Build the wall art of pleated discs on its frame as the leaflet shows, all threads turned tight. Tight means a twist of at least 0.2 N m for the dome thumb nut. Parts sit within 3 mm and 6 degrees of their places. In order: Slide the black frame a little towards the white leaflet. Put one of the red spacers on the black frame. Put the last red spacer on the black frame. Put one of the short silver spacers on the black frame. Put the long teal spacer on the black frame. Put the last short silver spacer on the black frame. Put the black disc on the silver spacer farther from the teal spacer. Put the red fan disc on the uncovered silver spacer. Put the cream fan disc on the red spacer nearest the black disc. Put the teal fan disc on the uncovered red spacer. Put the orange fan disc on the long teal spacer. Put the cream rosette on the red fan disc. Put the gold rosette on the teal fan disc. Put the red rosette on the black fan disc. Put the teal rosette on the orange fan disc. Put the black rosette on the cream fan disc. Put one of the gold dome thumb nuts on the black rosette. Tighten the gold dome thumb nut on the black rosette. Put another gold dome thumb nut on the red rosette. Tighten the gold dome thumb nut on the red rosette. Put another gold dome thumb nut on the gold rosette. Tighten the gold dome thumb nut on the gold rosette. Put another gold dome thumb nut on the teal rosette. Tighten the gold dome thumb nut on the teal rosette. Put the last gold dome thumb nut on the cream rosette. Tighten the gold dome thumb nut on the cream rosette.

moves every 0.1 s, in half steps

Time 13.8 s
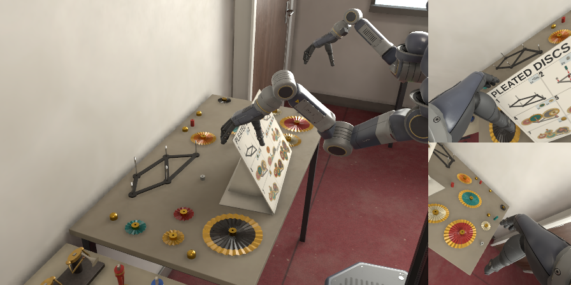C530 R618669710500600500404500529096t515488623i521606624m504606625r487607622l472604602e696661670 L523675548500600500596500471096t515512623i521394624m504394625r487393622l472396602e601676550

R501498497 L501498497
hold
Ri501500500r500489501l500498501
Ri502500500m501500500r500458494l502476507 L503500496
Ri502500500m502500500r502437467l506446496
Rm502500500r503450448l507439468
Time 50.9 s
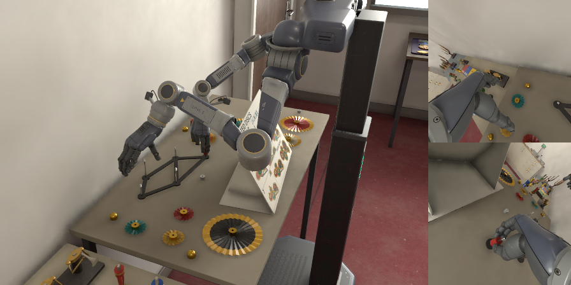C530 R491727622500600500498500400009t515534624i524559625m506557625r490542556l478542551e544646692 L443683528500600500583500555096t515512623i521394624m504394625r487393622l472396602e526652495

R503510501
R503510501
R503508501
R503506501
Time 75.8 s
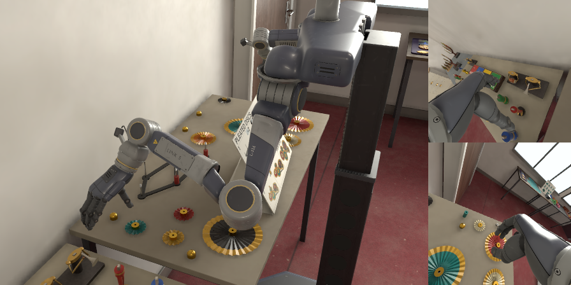C530 R564683697500600500566501575028t515526624i523568626m506568626r490541566l479539560e620623654 L430682469500600500583500555096t515512623i521394624m504394625r487393622l472396602e513652437

R584530559500536500500e520506487
R586534558502534499500e516514487
R585538557502532499500e512514490
R584542555502528499500
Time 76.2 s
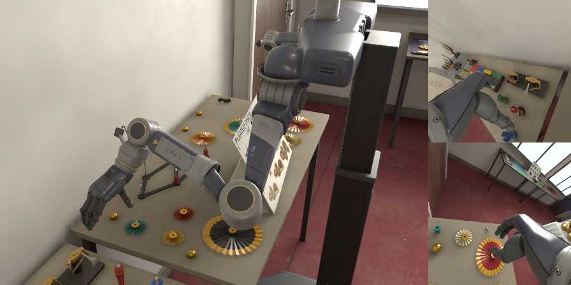C530 R583691710500600500583500555028t515526624i523568626m506568626r490541566l479539560e624625651 L430682469500600500583500555096t515512623i521394624m504394625r487393622l472396602e513652437

R582548552500526500500
R580556548500526500500
R572564544502524499500
R563570538502518499500e479528504
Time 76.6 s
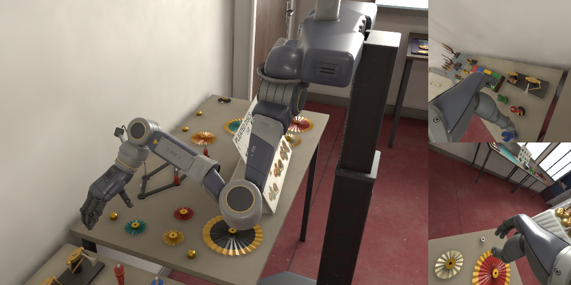C530 R600704720500600499592500539028t515526624i523568626m506568626r490541566l479539560e623632651 L430682469500600500583500555096t515512623i521394624m504394625r487393622l472396602e513652437

R548574529502512499500e474528505
R530568516503508501500e474530505
R514556507503504501500
R506536501500502500500
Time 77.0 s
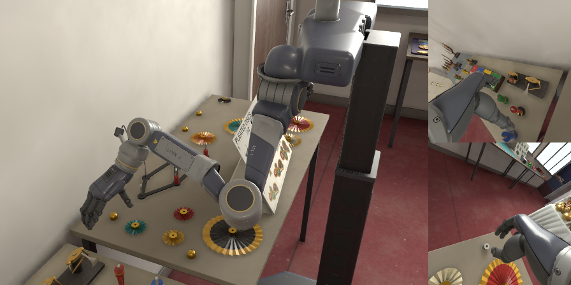C530 R606718724500600500594500534028t515526624i523568626m506568626r490541566l479539560e618638651 L430682470500600500583500555096t515512623i521394624m504394625r487393622l472396602e513652437

R500514500
R499502498
hold
hold
hold
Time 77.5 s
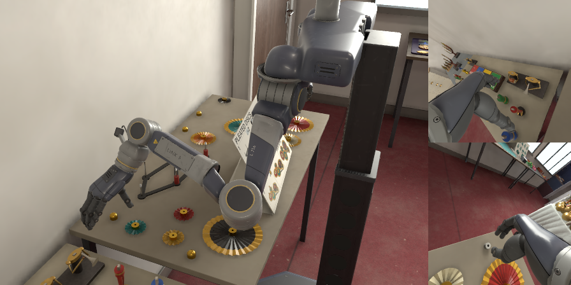C530 R605719724500600499594500534028t515526624i523568626m506568626r490541566l479539560e616639651 L430682469500600500583500555096t515512623i521394624m504394625r487393622l472396602e513652437

hold
R501496497
hold
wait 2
R502512499
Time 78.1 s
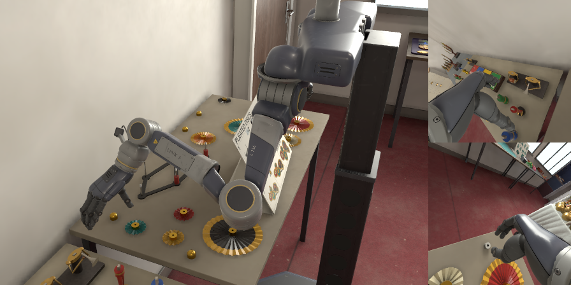C530 R605719724500600499594500534028t515526624i523568626m506568626r490541566l479539560e617639651 L430682469500600500583500555096t515512623i521394624m504394625r487393622l472396602e513652437

R502528499502500499500
R499542498
R501550497
R502546499
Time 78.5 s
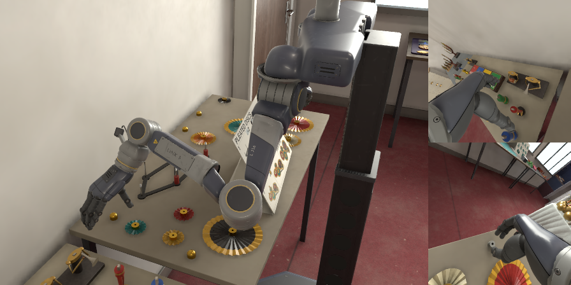C530 R605728724500600500594500533028t515526624i523568626m506568626r490541566l479539560e613643651 L430682469500600500583500555096t515512623i521394624m504394625r487393622l472396602e513652437

R502534499
R502522499
R501514497
hold
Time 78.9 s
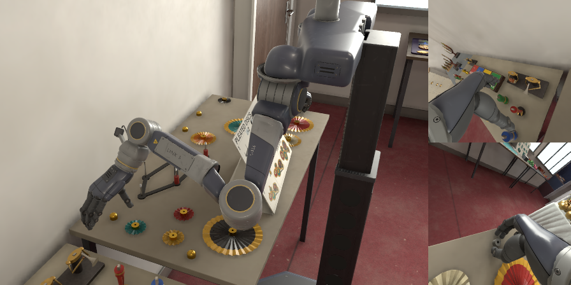C530 R605734724501600500594500534028t515526624i523568626m506568626r490541566l479539560e609646651 L430682469500600500583500555096t515512623i521394624m504394625r487393622l472396602e513652437

R502500499501500502500
hold
hold
Rt500504500i500495500m500495500
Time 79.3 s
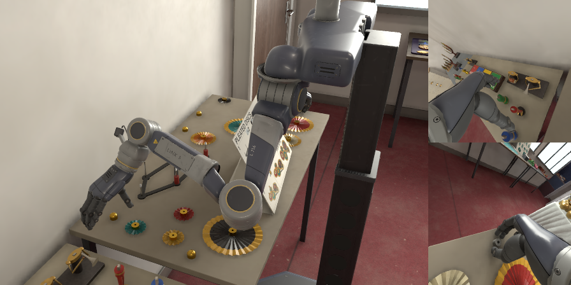C530 R606734724500600500594500534027t515526624i523568626m506568626r490541566l479539560e610647651 L430682469500600500583500555096t515512623i521394624m504394625r487393622l472396602e513652437

Rt500505500i500494500m500494500
Rt500505500i500494500m500494500
Rt500504500i500494500m500494500
Rt500504500i500494500m500494500
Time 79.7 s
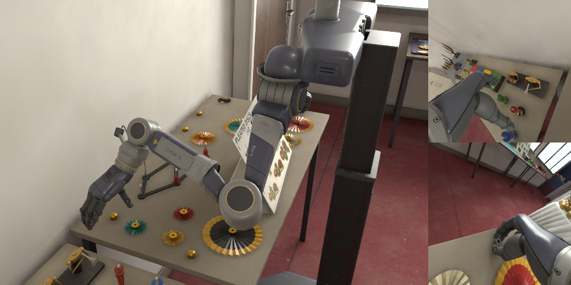C530 R606734724500600500594500534014t515531624i524560626m506560626r490541566l479539560e610646651 L430682469500600500583500555096t515512623i521394624m504394625r487393622l472396602e513652437

Rt500504500i500494500m500494500
Rt500500499i500493499m500499499
R499500498t500504499i500498499m500497498
Rt500510497i499498498m500496497r500500498l500501498
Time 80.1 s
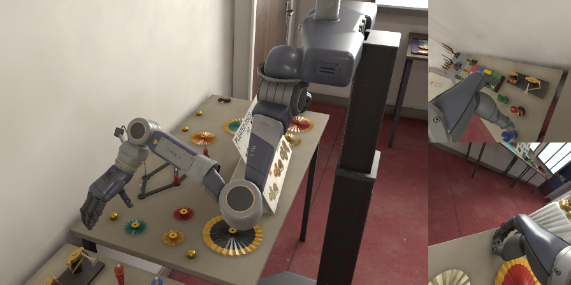C530 R605734724500600500594500534011t515531624i524556626m506558625r490541566l479539560e610647651 L430682469500600500583500555096t515512623i521394624m504394625r487393622l472396602e513652437

Rt501513497i499498499m500495498r500500497l501500497
Rt501509498m500496499l501500497
Rt500508498i499496499r500500497l501501497
Rm500495498r500500497l501500497
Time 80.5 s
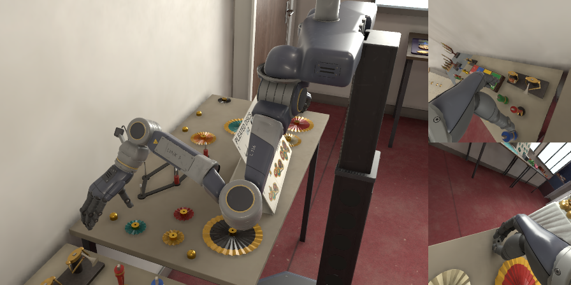C530 R605734724500600500594500534010t516533624i524557626m506558626r490541562l479540556e609647651 L430682469500600500583500555096t515512623i521394624m504394625r487393622l472396602e513652437

Rl500500498
Rr500500497l500500498
R502496499t500509497l500500498
R501480497i499495498r500501497l500501498
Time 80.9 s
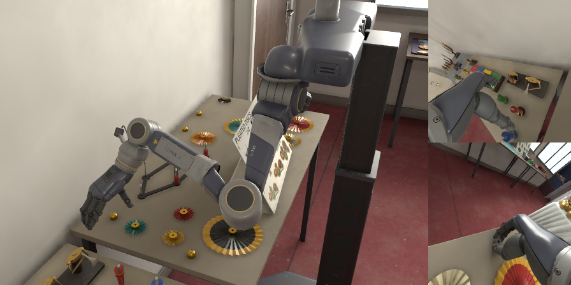C530 R605733724500600500594500534009t516533624i524557626m506558626r490540559l479539553e610646651 L430682469500600500583500555096t515512623i521394624m504394625r487393622l472396602e513652437

R496460498l500501498e519476504
R480444494500496500500m500494497e522468507
R455438486499492498500t500510497r499501499l500501499
R429444480500488500500
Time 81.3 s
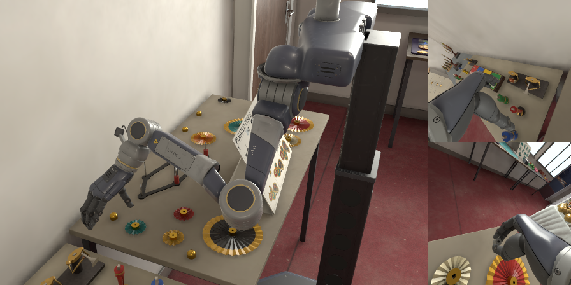C530 R600723723500600500593500536009t516533624i524557625m507558625r490541557l478541552e614641652 L430682469500600500583500555096t515512623i521394624m504394625r487393622l472396602e513652437

R411452477500486500500t500511497r499501499l500501499
R401464474500484500500r500501499e479486516
R398472472500482500500e470488520
R399478471498482501500e463496517
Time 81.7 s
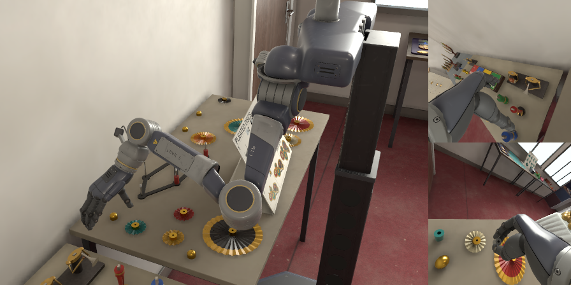C530 R576714716501600501587499549009t516533624i524557625m507558625r490543556l478542551e611638655 L430682469500600500583500555096t515512623i521394624m504394625r487393622l472396602e513652437

R398482469498482501500e456498517
R397486467500480500500e450496519
R397488467500480500500
R399490466500480500500
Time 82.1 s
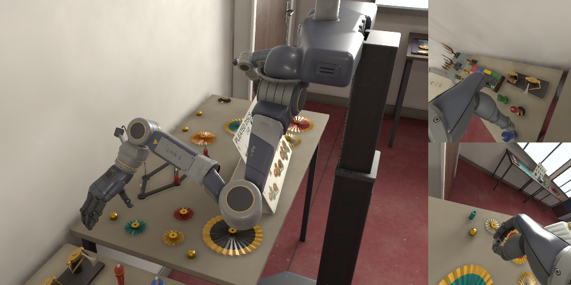C530 R553711710501600500579499561009t516533624i524557625m507558625r490543556l478542551e600637659 L430682469500600500583500555096t515512623i521394624m504394625r487393622l472396602e513652437

R399492463500478500500
R400494461498478501500e436500508
R399496459499478503500e435498507
R402498457501478502500e433500503
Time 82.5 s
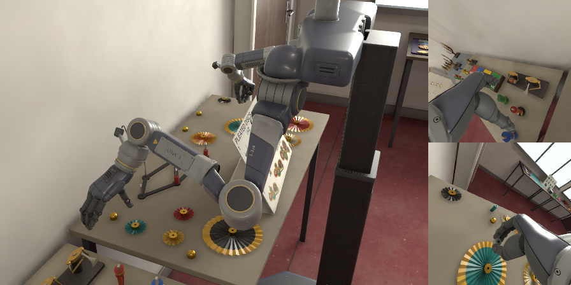C530 R530710701500600500567500574009t516533624i524557625m507558625r490543556l478542551e586638660 L430682469500600500583500555096t515512623i521394624m504394625r487393622l472396602e513652437

R404500453500478500500e430502498
R405500447500476500500e432502495
R408502443500476500500e434502491
R412502438500476500500e434504486
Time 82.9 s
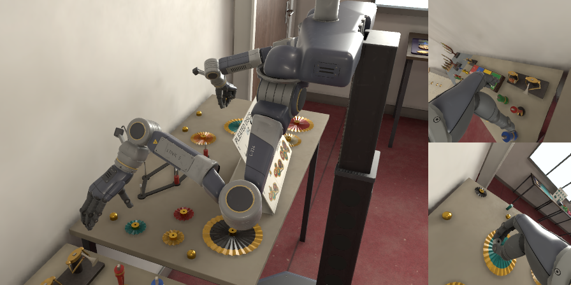C530 R511711691501600500555499584009t516533624i524557625m507558625r490543556l478542551e571638659 L430682469500600500583500555096t515512623i521394624m504394625r487393622l472396602e513652437

R414502435498476501500e434504483
R418504430499476503500e437504481
R423506426501476502500e437504477
R428506420500478500500e439506473
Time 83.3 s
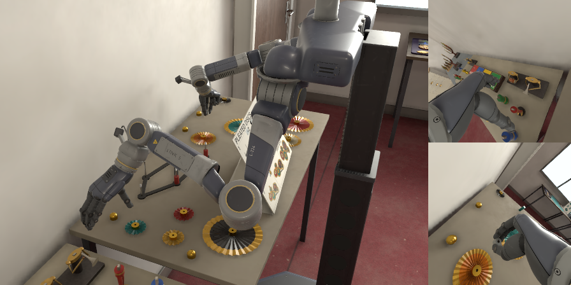C530 R491712673501600500537499593009t516533624i524557625m507558625r490543556l478542551e557639655 L430682469500600500583500555096t515512623i521394624m504394625r487393622l472396602e513652437

R431506416498478501500e440506470
R436506413498478501500e442506466
R442506411501478502500e443506464
R447508408501480502500e445506460
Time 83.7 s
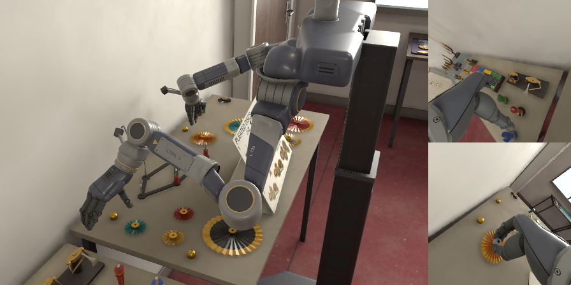C530 R478713656500600500523500597009t516533624i524557625m507558625r490543556l478542551e545640648 L430682469500600500583500555096t515512623i521394624m504394625r487393622l472396602e513652437

R452508405500482500500e444508455
R455506403498482501500e445506452
R458508400498482501500
R464506409500484500500
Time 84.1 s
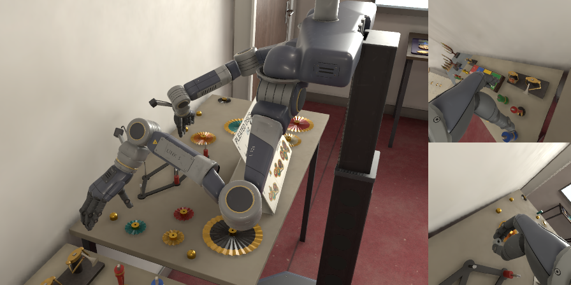C530 R466716632500600500507500600009t516533624i524557625m507558625r490543556l478542551e533642638 L430682469500600500583500555096t515512623i521394624m504394625r487393622l472396602e513652437

R471506419500488500500
R478504438498490501500
R486502457498492501500e477496472
R496500479
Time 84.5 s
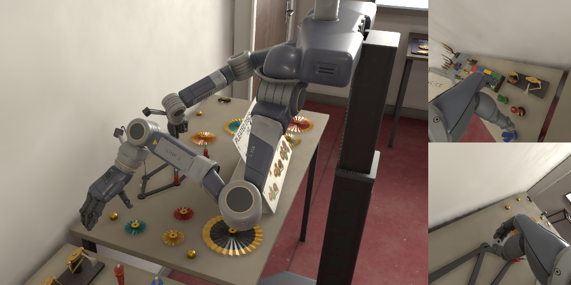C530 R461716619500600500501500600009t516533624i524557625m507558625r490543556l478542551e527642629 L430683469500600500583500555096t515512623i521394624m504394625r487393622l472396602e513652437

hold
hold
hold
hold
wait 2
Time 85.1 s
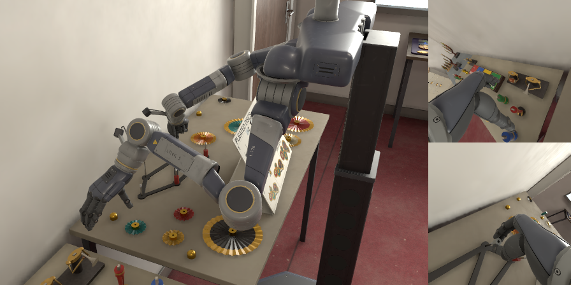C530 R461717619500600500501500600009t516533624i524557625m507558625r490543556l478542551e526642629 L430683469500600500583500555096t515512623i521394624m504394625r487393622l472396602e513652437

hold
Rt501512497
hold
hold
R502502503
